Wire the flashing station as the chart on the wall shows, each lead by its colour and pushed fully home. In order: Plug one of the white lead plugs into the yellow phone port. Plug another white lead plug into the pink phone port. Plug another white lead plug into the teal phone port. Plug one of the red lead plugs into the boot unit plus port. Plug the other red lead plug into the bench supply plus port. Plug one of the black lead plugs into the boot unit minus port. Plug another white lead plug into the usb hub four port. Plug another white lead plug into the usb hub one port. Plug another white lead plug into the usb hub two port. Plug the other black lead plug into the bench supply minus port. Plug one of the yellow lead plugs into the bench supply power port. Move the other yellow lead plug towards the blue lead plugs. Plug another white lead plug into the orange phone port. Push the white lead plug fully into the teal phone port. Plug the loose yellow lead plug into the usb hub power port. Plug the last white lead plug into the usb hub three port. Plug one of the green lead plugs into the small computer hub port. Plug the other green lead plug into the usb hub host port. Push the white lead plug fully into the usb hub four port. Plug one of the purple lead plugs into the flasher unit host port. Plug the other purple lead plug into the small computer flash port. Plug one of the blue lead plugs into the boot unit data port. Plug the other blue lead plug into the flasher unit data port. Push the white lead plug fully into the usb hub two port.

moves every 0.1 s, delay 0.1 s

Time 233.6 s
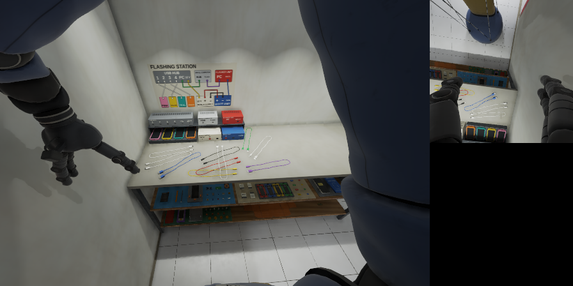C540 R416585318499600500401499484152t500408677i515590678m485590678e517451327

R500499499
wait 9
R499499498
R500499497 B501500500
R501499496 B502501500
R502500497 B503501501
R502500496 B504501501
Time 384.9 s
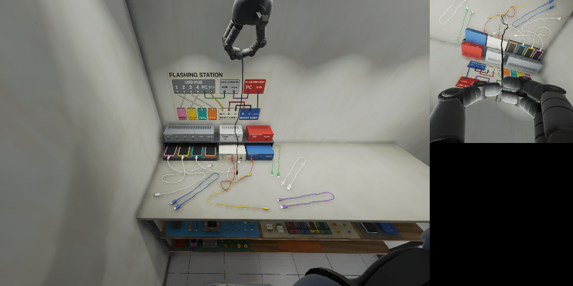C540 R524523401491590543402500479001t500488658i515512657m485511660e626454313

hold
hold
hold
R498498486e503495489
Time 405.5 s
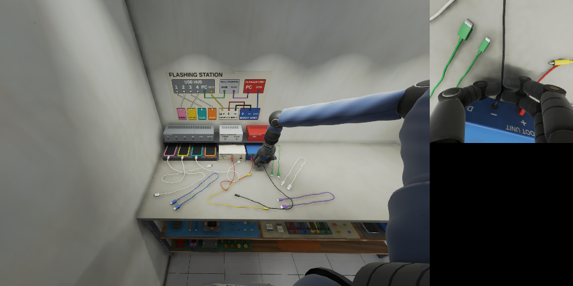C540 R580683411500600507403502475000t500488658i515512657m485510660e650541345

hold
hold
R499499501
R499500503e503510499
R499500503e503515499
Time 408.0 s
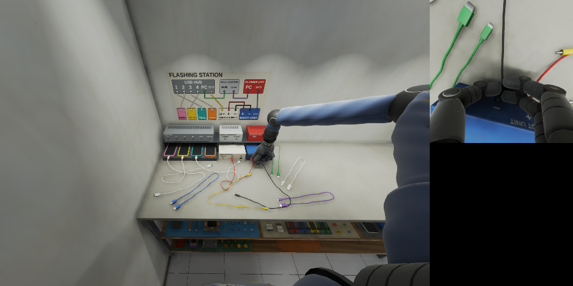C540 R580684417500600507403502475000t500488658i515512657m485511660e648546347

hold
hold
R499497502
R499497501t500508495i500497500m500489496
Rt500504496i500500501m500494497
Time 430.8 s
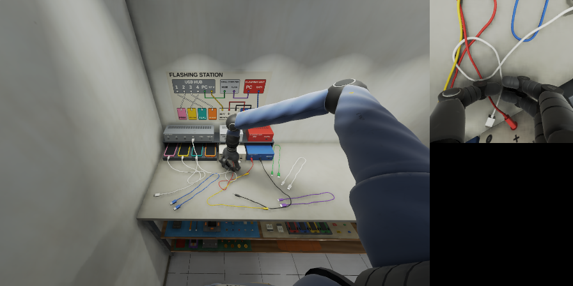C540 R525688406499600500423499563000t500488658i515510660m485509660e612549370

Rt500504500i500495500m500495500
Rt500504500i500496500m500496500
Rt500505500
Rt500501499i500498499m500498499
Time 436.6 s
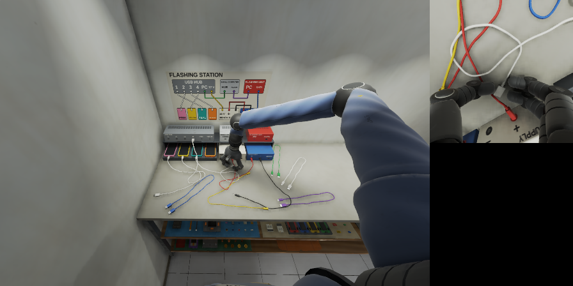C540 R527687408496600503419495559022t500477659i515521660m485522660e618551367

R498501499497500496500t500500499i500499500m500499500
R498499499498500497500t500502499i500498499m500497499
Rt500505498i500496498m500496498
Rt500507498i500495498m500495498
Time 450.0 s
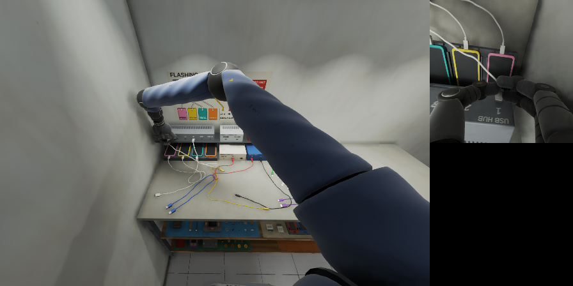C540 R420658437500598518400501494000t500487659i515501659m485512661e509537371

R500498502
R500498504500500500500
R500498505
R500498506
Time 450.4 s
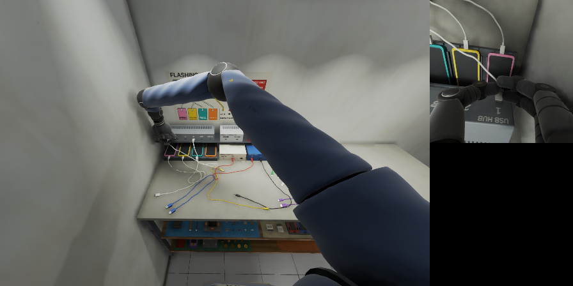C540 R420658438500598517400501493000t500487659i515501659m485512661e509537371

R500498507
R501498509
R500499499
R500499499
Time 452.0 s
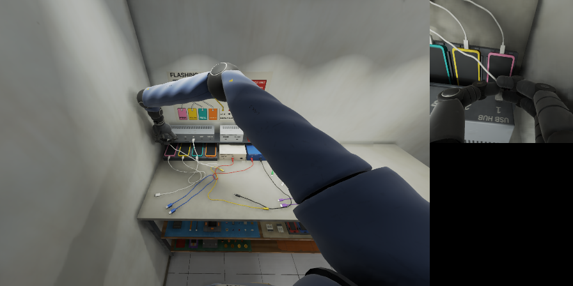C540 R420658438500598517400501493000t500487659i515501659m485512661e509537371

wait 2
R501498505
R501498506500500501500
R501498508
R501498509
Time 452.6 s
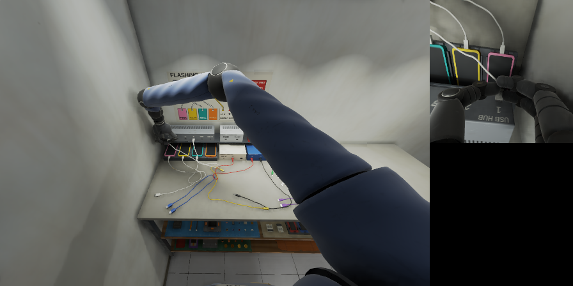C540 R420657438500599517400501493000t500487659i515501659m485512661e509537372

R501499511
R501500510
R501499508
R501499509
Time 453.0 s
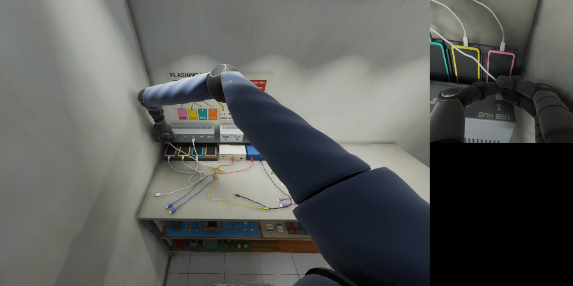C540 R420657440500599517400501493000t500487659i515501659m485512661e509538372

hold
hold
R501499505
R502498502500499501500i500495497
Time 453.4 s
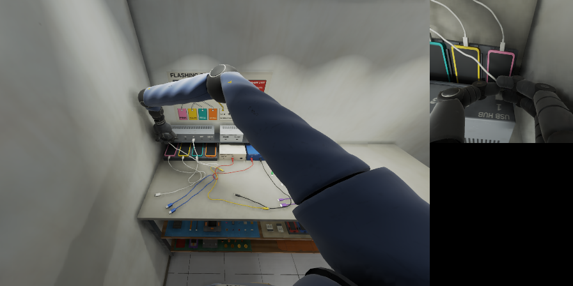C540 R420657440500598517400501494000t500487659i515501659m485512661e508538372

R503498502500498504500t500506496i500501499m500494496
R504498502499498508500t500497499i500512501m500502498
R504498502499498510500t500491500i500518501m500508498
R504497502499498509500t500489501i500519501m500508499
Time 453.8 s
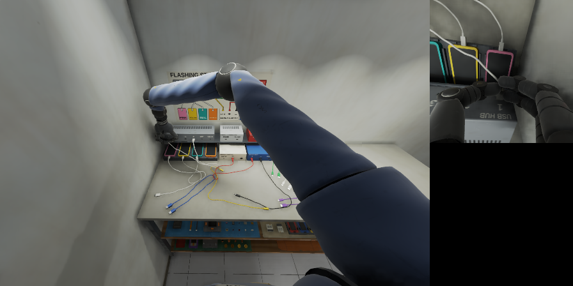C540 R420657439492598517401493492001t500487657i515507659m485514660e516538374

R503496502500499506500t500489502i500511501
R502497501t500492502
Rt500499500
hold
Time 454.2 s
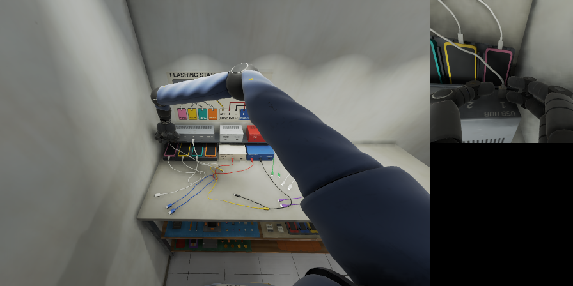C540 R421657440485597516401486491023t500475659i515521660m485521660e525538376

Rt500502500
hold
R500493497
R499482493e498491499
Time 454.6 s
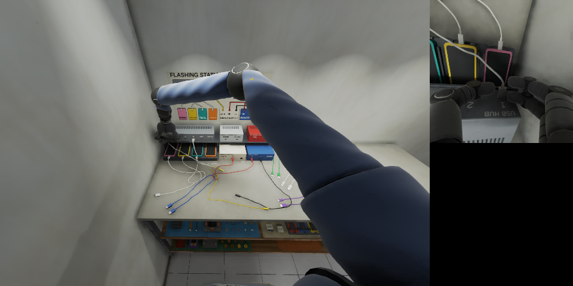C540 R421657440484597516401486491021t500477659i515521660m485521660e526538376

R501478482e505484499
R503481466
R505490453
R506496446499499499500
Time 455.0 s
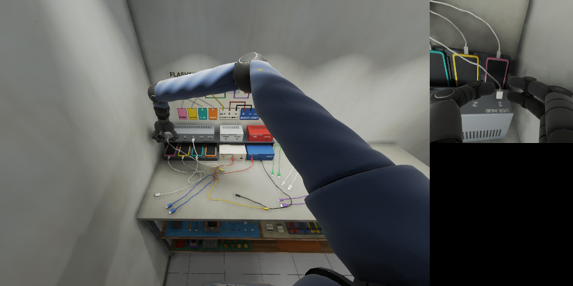C540 R422648429484597517401486491021t500477659i515521660m485522660e531531376

R505504442498495499500t500495500i500506500m500505500e513497502
R505507442498489499500e510496501
R503510446498481498500
R502514453497472496500
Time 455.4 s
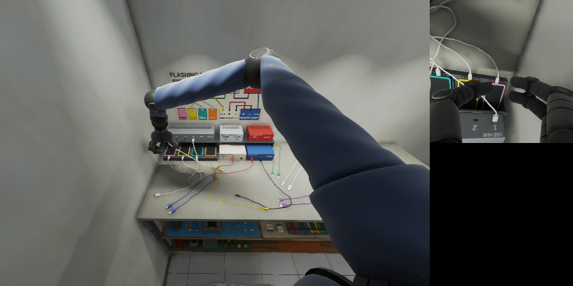C540 R424650405483598514403487479030t500473659i515526660m485525660e538528377

R502517460497466495500
R501518464497463495500e487498498
R500518465498462495500e483496497
R500517466499462495500e480496496
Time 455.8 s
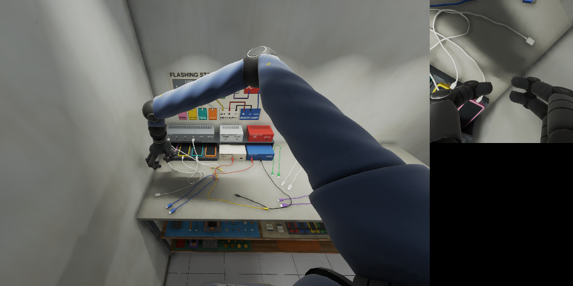C540 R426658388486599503425492434031t500472659i515527660m485526660e536527377

R500518465499462495500e477497495
R499518466500463495500e472496493
R499520467501464495500e470496492
R500521468502466496500e470498492
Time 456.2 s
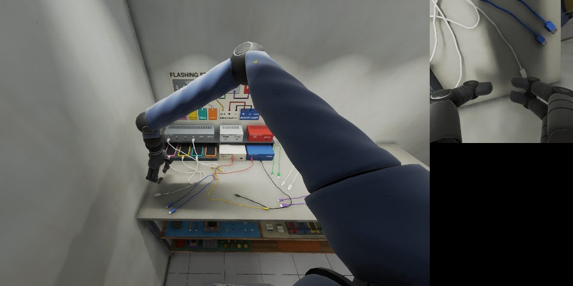C540 R426667373493600497473496404031t500472659i515527660m485526660e526524374

R500520472502470497500e472499492
R500518477502475497500e476501493
R500515481502480498500
R500511486501486499500
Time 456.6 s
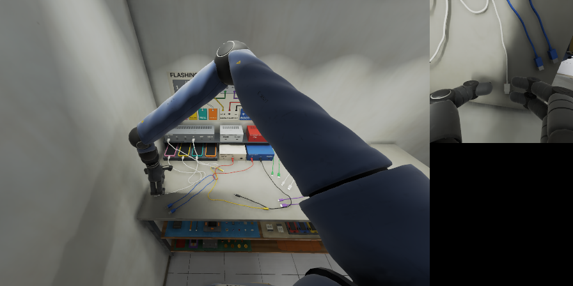C540 R426676362499600499516499401031t500472659i515527660m485526660e515523371

R501506492501492499500
R500502496
R499500498500499500500
hold
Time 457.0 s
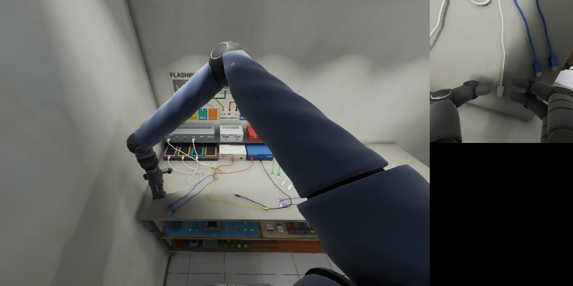C540 R427679359500600500527500404031t500472659i515527660m485526660e511523369

hold
R499500499t500503500i500499500m500499500
R498502498t500505499i500497499m500497499
R497503498t500504500i500497500m500497500
R497503498500501500500t500502499i500498499m500499499
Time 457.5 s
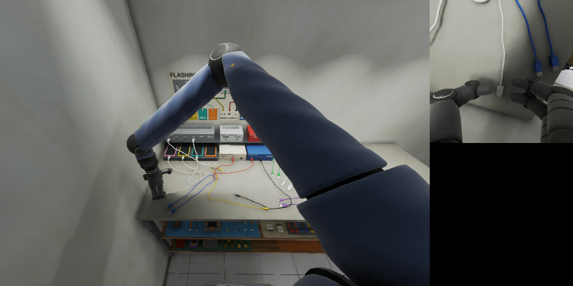C540 R426679359500600500527500404026t500476658i515525660m485525660e510524369

R497504498t500504498i500496498m500496498
R496504498t500499500i500499500m500499500
R497504498t500502499i500497499m500497499
R497503498t500498501i500501501m500501501
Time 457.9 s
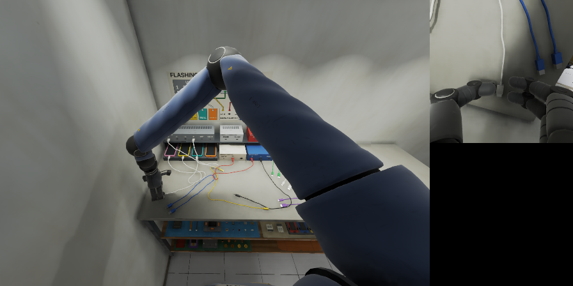C540 R425682358500600500526500404022t500478657i515523659m485522659e509526369

R497504498t500503499i500497499m500497499
R498504498t500500501i500500501m500500501
R499505498t500503500i500497500m500497500
R499505499t500498501i500501501m500501501e500511502
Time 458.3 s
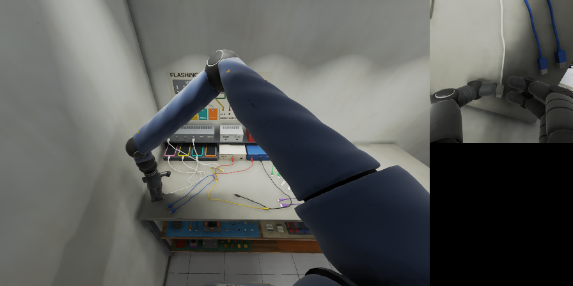C540 R424684358500600500526500404019t500479657i515521659m485521659e508528369

R499505499t500498501e503517504
R499504499501501500500i500501501e506517505
R499504499e505513504
R500505499500500500500
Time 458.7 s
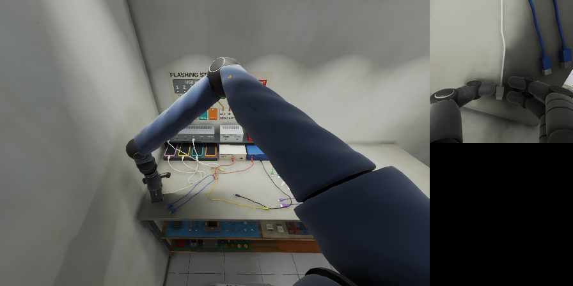C540 R424686358500600500526500403021t500477658i515522660m485521660e509533371

R500503499
R499501499
R499501499
R500501499
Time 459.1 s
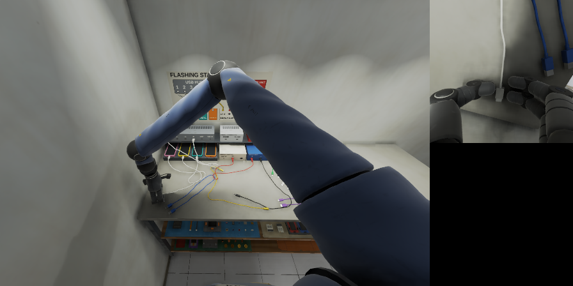C540 R424688358500600500526500403021t500477658i515522660m485522660e509535371

hold
R500500499
R500501499
hold
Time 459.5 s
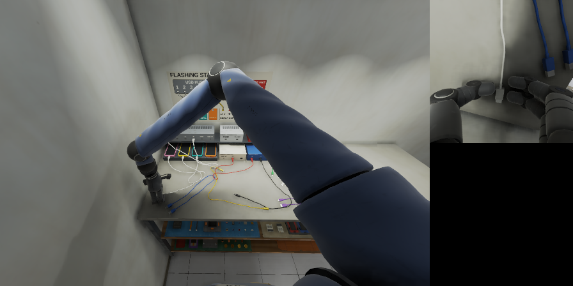C540 R424688358500600500526500403021t500477658i515522660m485522660e509536371

R500500499
R499501499
hold
R500499499
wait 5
R498499499
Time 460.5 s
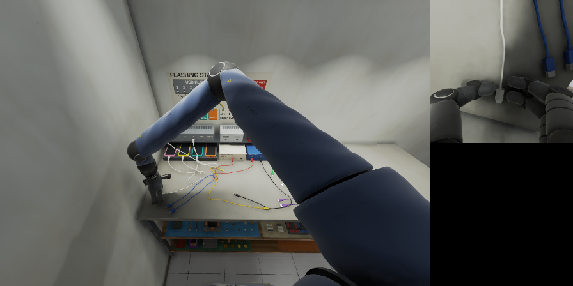C540 R424689358500600500526500403021t500477658i515521660m485522660e509536371

Rt500505500i500496500m500496500
R498499499i500495500
Rt500505500i500495500m500496500
Rt500503500i500495500m500496500
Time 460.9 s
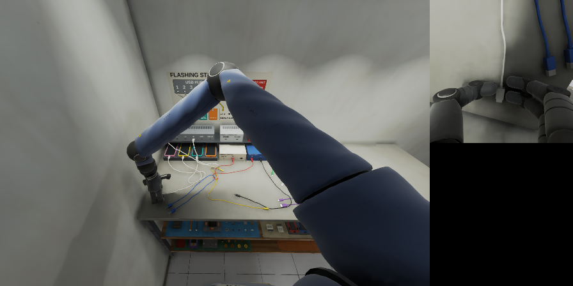C540 R423689358500600500526500403014t500482658i515518660m485518660e509536371

Rt500503500i500495500m500496500
Rt500503500i500495500m500496500
Rt500498500i500495500m500501500
Ri500495500
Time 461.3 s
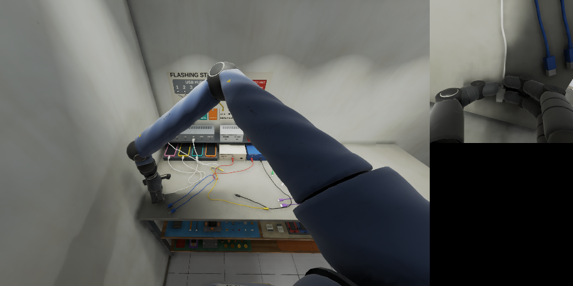C540 R423689358500600500526500403007t500484659i515512660m485516660e509536371

Ri500495500
Ri500495500
Ri500495500
Rt500501500i500498500
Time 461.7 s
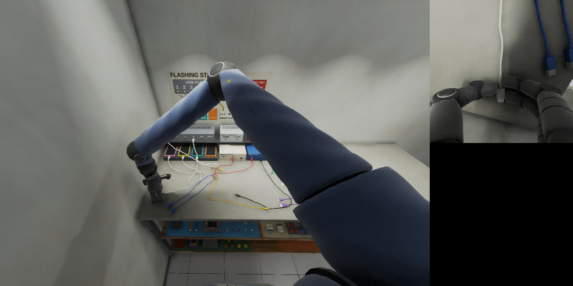C540 R423689358500600500526500403008t500481659i515507660m485517660e509536371

Rt500505498i500498498m500497499
hold
hold
hold
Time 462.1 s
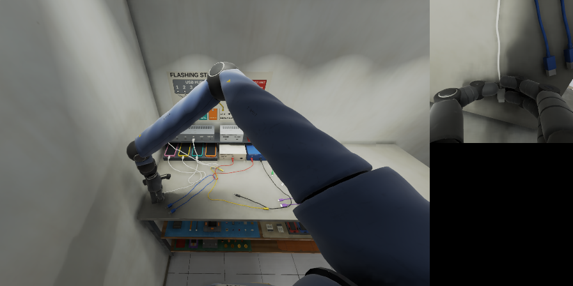C540 R423689358500600500526500403006t500483658i515507660m485517660e509536371

hold
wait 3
R500497499
R500489499
R500478501501501499500
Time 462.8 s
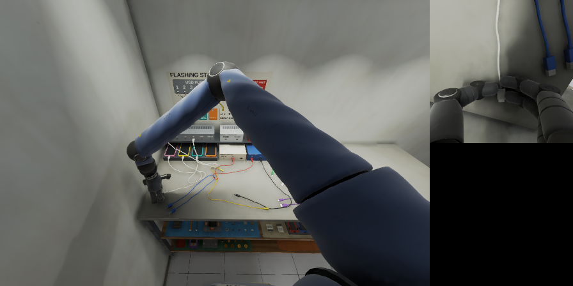C540 R423688358500600500526500403006t500483658i515507660m485517660e509536371

R501467506500507500500t500504499i500497499m500497499
R502460513500513500500t500504498
R506461523500522500500t500505498i500496498m500496498e522483504
R506463530500529501500i500495498m500495498e524488505
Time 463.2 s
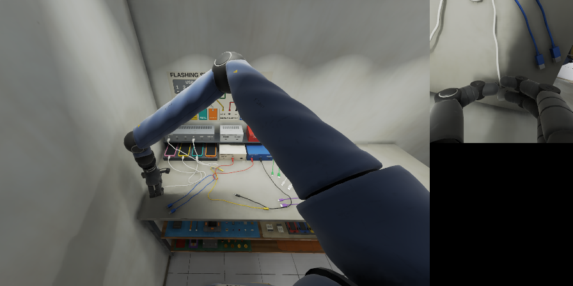C540 R424675361500600500516500401005t500484658i515507660m485517660e514529372

R507466532500531501500t500506497i500495497e524491505
R507467534500532501500i500495497m500494498e521493504
R507471534500533501500t500507497i500494497
R507476534501534501500t500507496m500493497
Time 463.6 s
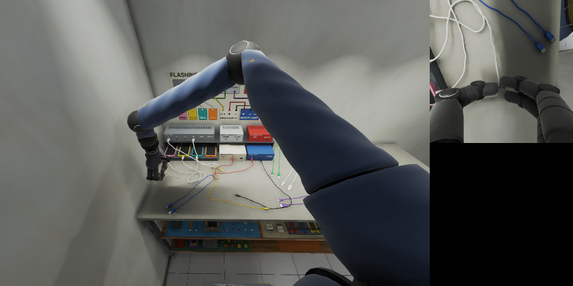C540 R427660375498600501470500405005t500484659i515506660m485516660e524523373

R507482535501534500500t500508496i500493497
R507488535501534500500t500509495i500493496m500492496
R507493536501534501500i500493496e507511504
R507497536502534501500t500510494i500492495m500491496e504511503
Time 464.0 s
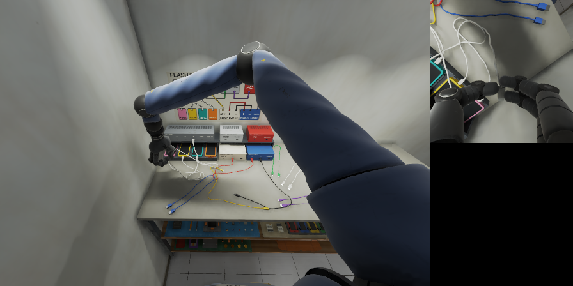C540 R430652391498600502426500433004t500484659i515505660m485516660e532525376

R507499535502534500500e502514503
R507500537502533500500t500511494e498517503
R505501542502528500500e492514501
R503504545501521500500e487516500
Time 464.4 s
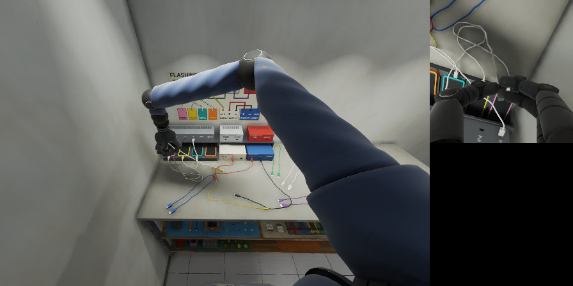C540 R434652408499600505402500479004t500484659i515505660m485516660e533530377

R501505542501513500500i500492495m500491496e484514499
R500505535
R499504525502501500500
R499502516
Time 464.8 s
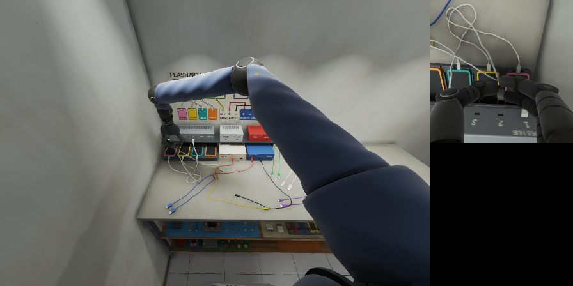C540 R435655427500600505400500501002t500485659i515504660m485515660e528535376

R499500507
hold
R500499499
hold
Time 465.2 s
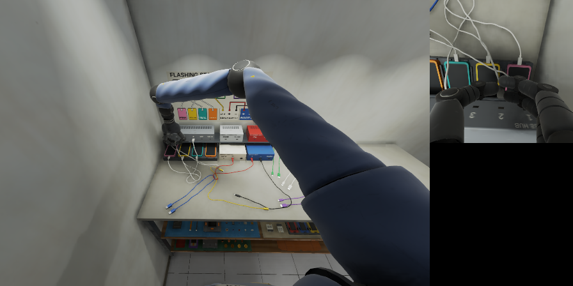C540 R435655431500600506400500501002t500484660i515504660m485515660e526536376

R499499499
R499499499500500499500
R498499501502500496500
R497499502505500492500
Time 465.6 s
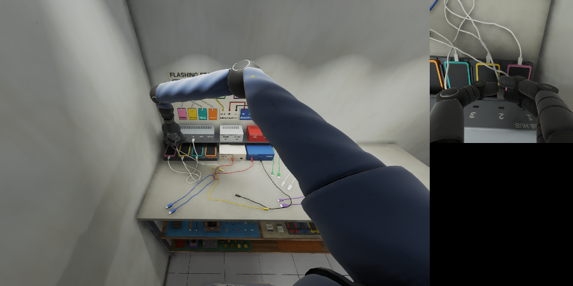C540 R435656432500600506400500501002t500484660i515504660m485515660e525536376

R495499503506500489500
R495499504506500488500
R496500503506500490500
R498499502505500492500
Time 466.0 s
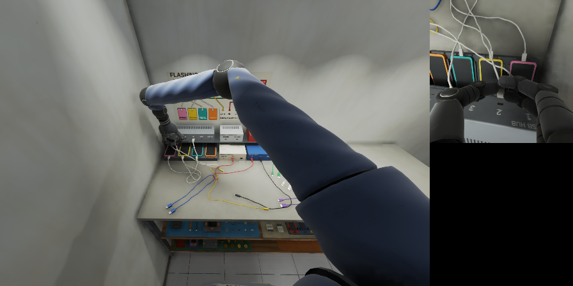C540 R434656434514598514401514501002t500484660i515504659m485515660e511535372

R500499500503500495500
R500498499
hold
hold
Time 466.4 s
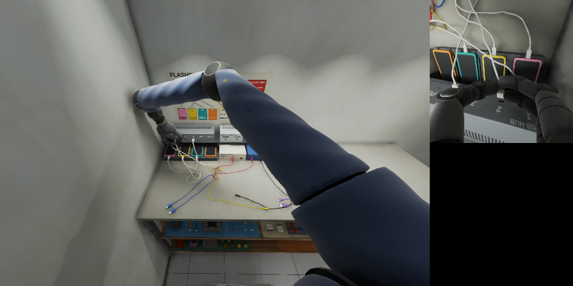C540 R434656435521596518402521502002t500484660i515504659m485515660e504536369

R498500501
R498500504
R498501505
R498503504
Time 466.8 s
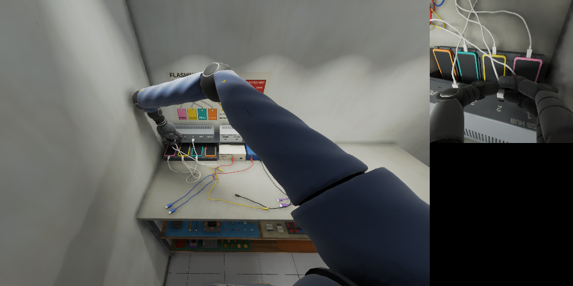C540 R433656437521596518402521502002t500484660i515504659m485515660e502537369

R498503502
R498502501500500499500
R497501501
R496501501
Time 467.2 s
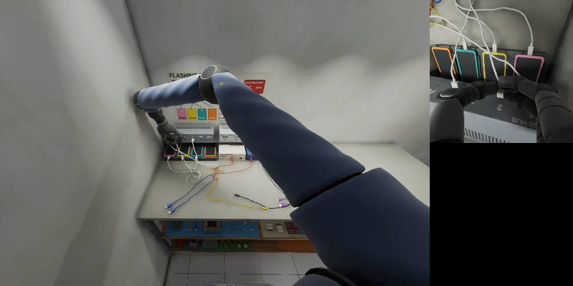C540 R433656439522596518402522502002t500484660i515503659m485515660e500538369

hold
hold
hold
hold
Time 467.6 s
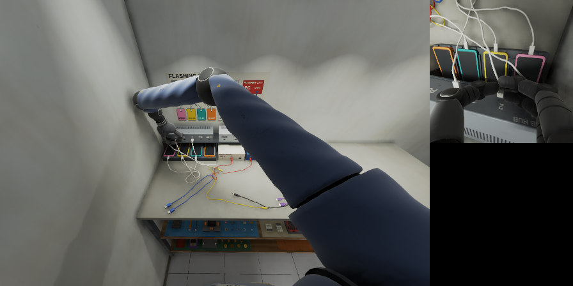C540 R432656440522596518402522502002t500484660i515503659m485515660e497540370

R496501498499499502500t500512493i500493497m500491496
R497499494498498505500
R501495492499498506500
R506491490499498507500t500513492i500493496m500491496
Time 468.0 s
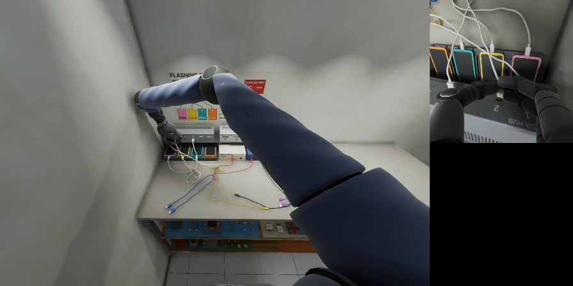C540 R433657438519597517402519500002t500484661i515502659m485514660e504538370

R508490489498498507500e531493509
R506492490498498506500e523495506
R501496494499499504500
R498500498
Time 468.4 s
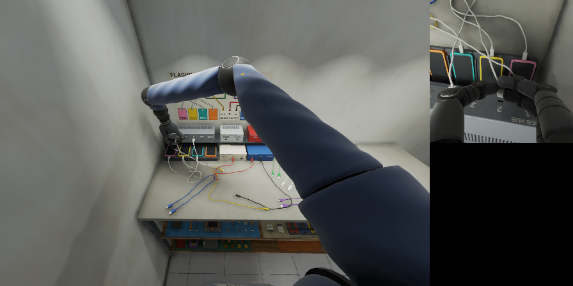C540 R435654434509598516400509497001t500484661i515502659m485514660e518533374

hold
hold
hold
hold
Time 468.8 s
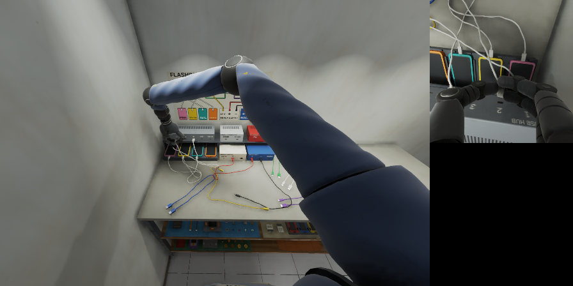C540 R435655433507599516400508497001t500484661i515502659m485514660e520533374

R501498498
R501498498
R500498499
hold
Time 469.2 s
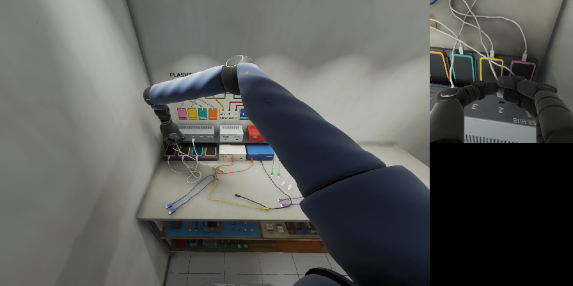C540 R435654433507599516400508497001t500484661i515502659m485514660e521532374

hold
hold
R500499489
R500499478
R500500466500499500500
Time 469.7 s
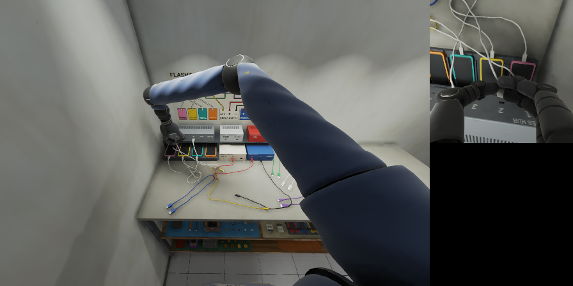C540 R436654431507599515400508497001t500484661i515502659m485514660e522532374

R500502457499497500500
R499508453497492501500e511501503
R499514453496488501500e511504503
R499519454495485501500e509508503
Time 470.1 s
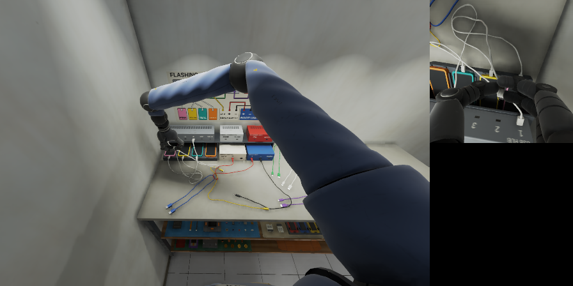C540 R436656415506599515401507491001t500484661i515502659m485514660e528531376

R499521456494483501500
R499521458493482501500
R498522459493482501500
R498526461495484500500
